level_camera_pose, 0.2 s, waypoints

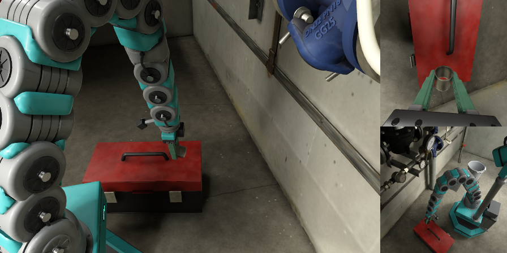R -76 673 726, 5 97 25, 10 -25 96, 36. Camera 926, -3 62 78, 100 4 0
R481668431505597525510475596036

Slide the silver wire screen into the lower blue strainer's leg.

R482668434496595530523472593000
